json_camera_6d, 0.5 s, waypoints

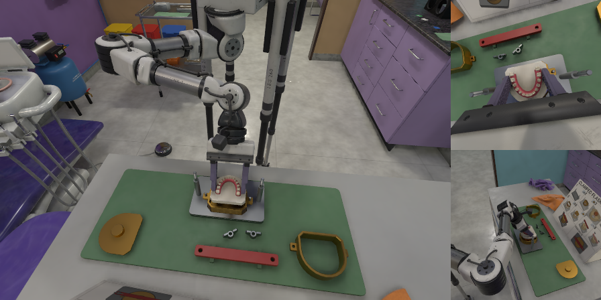R 8 94 558, -5 97 25, -99 -8 9, 64. Base. Camera 565, -1 -67 -74
{"arm": {"position": [0.008, 0.094, 0.558], "rotation": [-0.109, 0.240, -0.964, -0.993, -0.078, 0.093], "gripper": 0.064}, "base": [0.000, 0.000, 0.000]}

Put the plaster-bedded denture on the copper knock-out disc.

{"arm": {"position": [0.006, 0.097, 0.562], "rotation": [-0.110, 0.241, -0.964, -0.993, -0.078, 0.093], "gripper": 0.059}, "base": [0.000, 0.000, 0.000]}
